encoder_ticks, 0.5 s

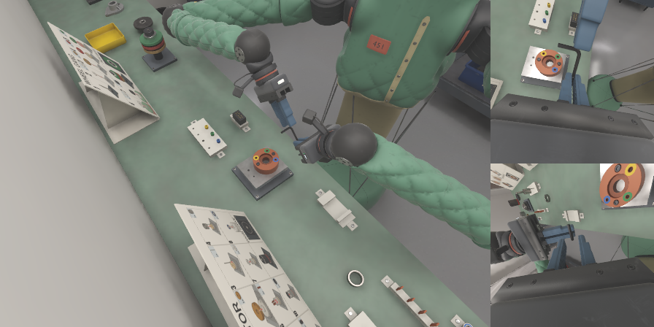R joints 63 68 -49 142 -88 62 -86, 540 -166 214, 28 65 -71, -28 -65 -71, 25. L joints 71 30 -65 120 -78 72 152, 560 -117 171, -28 -63 -73, -91 41 0, 5. Torso joints 607. Base. Camera 1000 22 809, -42 -32 -85, -51 86 -7
2759,2826,1494,3663,1048,2757,1074,25,2856,2384,1306,3413,1164,2871,3777,5,607,0,0,2048

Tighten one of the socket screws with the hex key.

2744,2785,1467,3658,983,2756,1106,0,2849,2380,1311,3413,1165,2856,3777,0,607,0,0,2047
